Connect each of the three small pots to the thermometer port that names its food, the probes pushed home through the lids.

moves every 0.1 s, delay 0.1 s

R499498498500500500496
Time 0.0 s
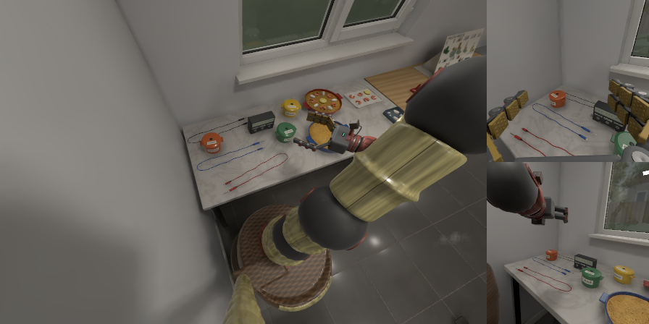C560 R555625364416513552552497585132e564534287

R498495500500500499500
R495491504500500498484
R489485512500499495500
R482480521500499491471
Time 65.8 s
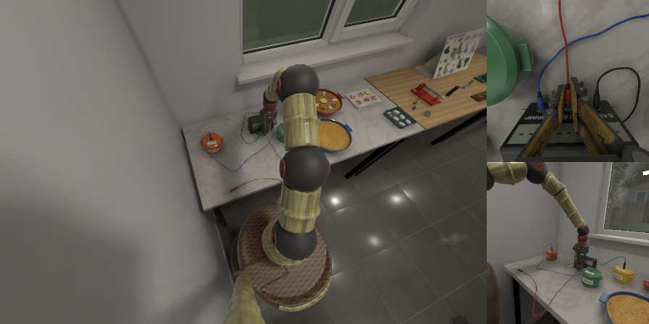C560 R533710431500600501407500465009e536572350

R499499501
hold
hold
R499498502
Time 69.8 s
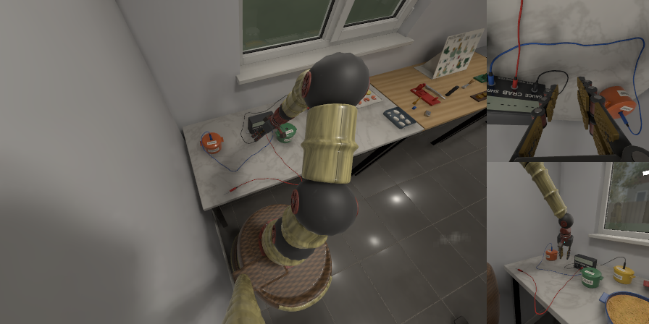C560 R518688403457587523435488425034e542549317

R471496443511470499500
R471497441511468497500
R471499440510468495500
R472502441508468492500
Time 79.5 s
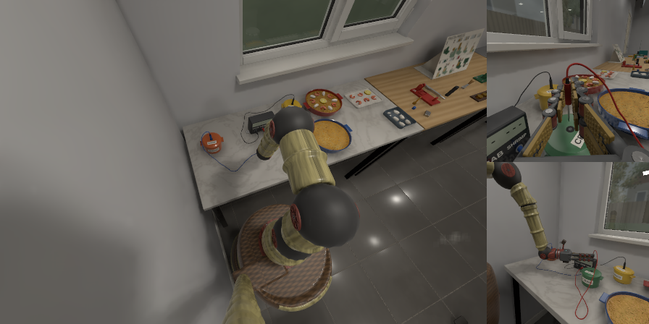C560 R564677425557500582582500443010e530583323

R501511498
R501510500
R502507500
R502504500
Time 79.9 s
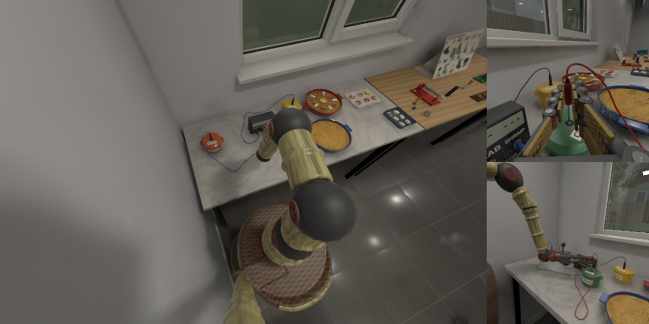C560 R564682425557500582582500443010e530586325

R501503500
R500503499
hold
hold
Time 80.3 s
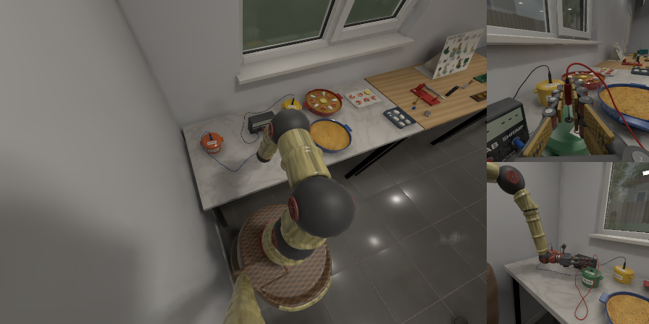C560 R565684425557500582582500443010e530588327

hold
R500501499
R500504499
R500509498
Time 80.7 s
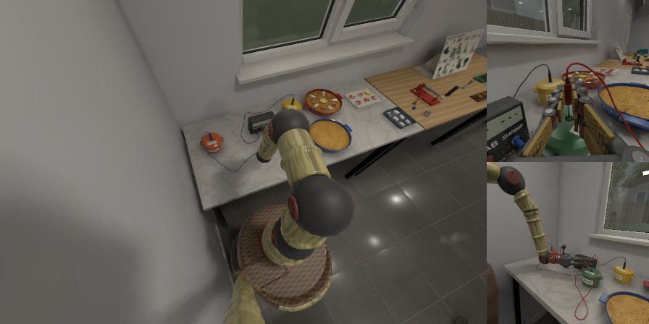C560 R565685425557500582582500443010e530588327

R500511498499499500500
R501512498
R501514498
R500515497498500501500
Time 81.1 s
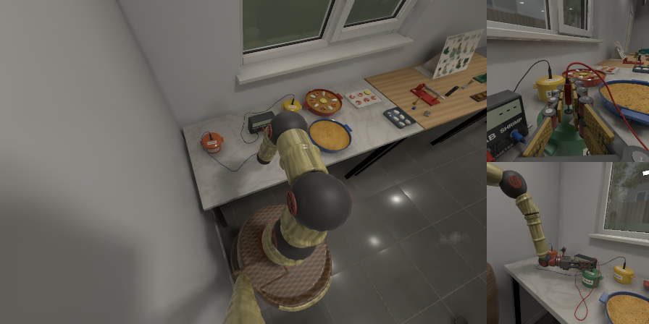C560 R565689426556499583583500444010e531592329

R501517497
R501515497497500502500
R501513496496500502500
R501511496
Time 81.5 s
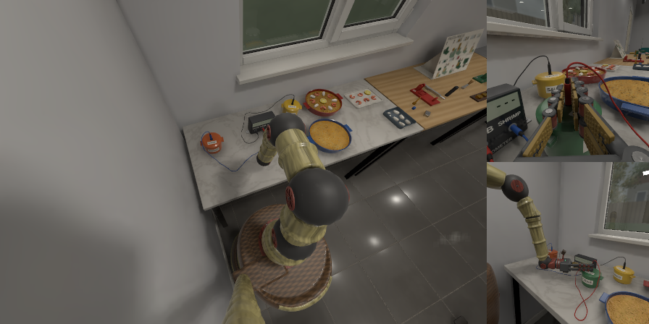C560 R565693426556500583583501444010e531595331

R501511496
R501512496
hold
hold
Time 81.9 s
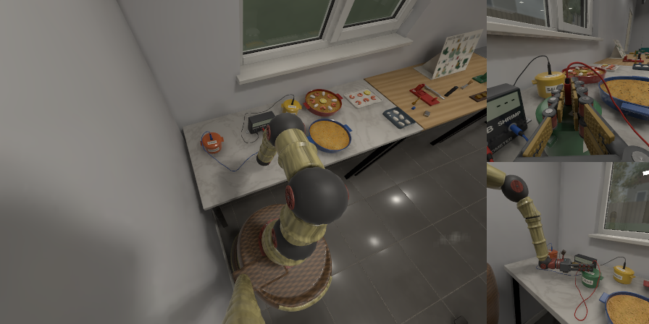C560 R565693427556500583583501444010e530596333

R501505497498500501500
R501499499499500500519
R500498499500500500500
hold
hold
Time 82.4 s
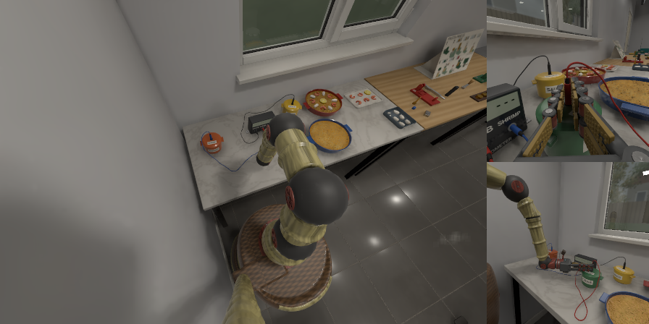C560 R565693425557499582582500443010e530596331

hold
hold
hold
hold
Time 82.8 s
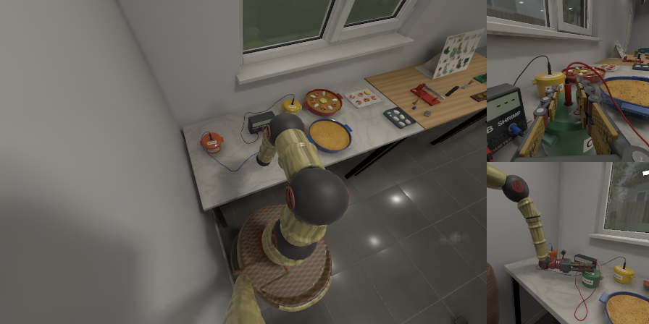C560 R565693425556500583583500444029e530595331

hold
R498497496
R496496492
R492493486
R488490481499500501508
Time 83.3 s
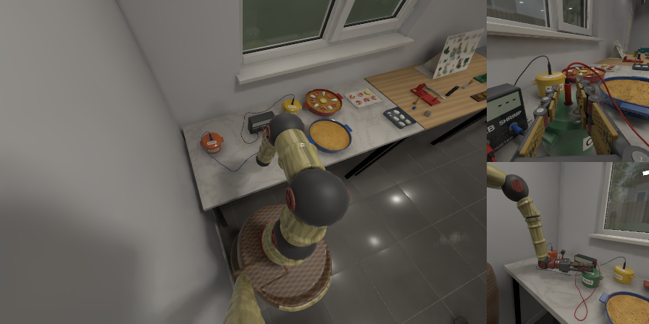C560 R564692424556500583583501444029e530595330

R486481480495500503500
R486472481490500506520
R488461485484500511500
R490456486479501515528
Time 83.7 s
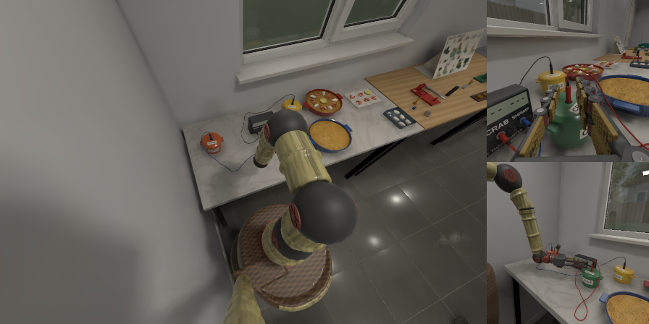C560 R559686416556508583583500444029e527583321

R489455487476501516500
R486461486474500517530
R483468485476500516500
R481474484480500514500
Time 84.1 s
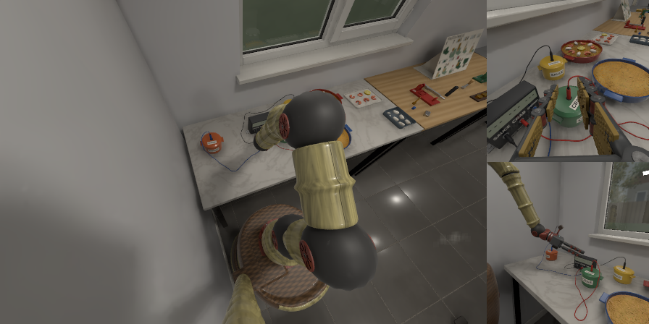C560 R555671412552540576582500443034e530553301

R482484484484500511500
R484492486489500508500
R489499490493500505500
R494502494
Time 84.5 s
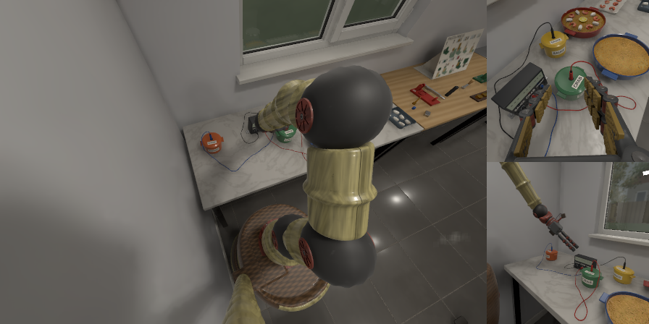C560 R548662406542567561582500443059e532539292

R498501497499500501500
hold
hold
hold
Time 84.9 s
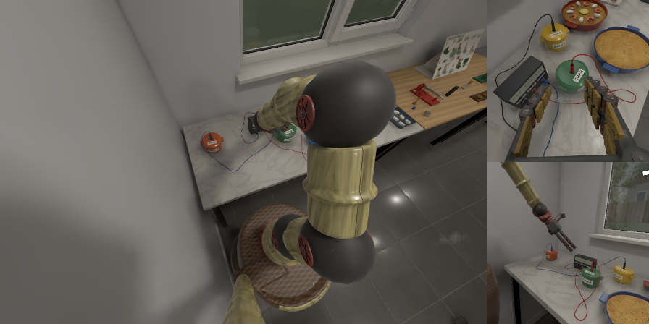C560 R545663403540570559582500443059e532538292

hold
hold
hold
hold
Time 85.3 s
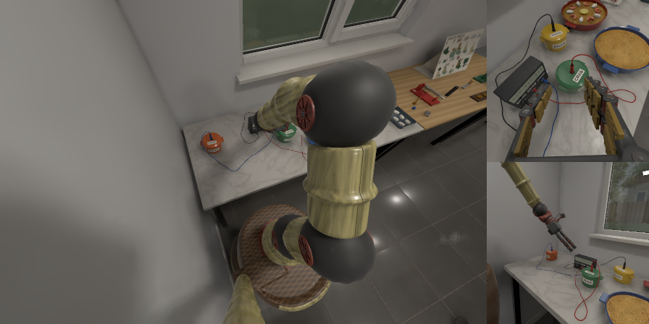C560 R545663403540571559582500443059e531538292

hold
hold
hold
hold
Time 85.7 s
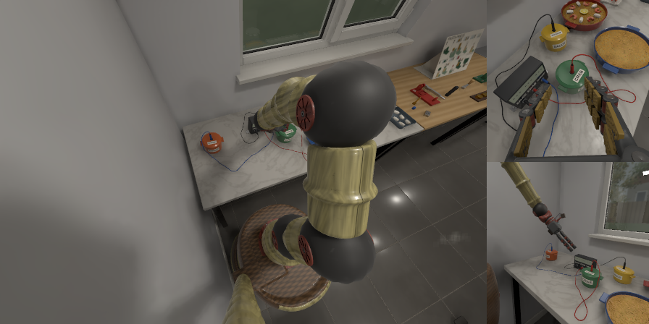C560 R545663403540571559582500443059e532538292

done
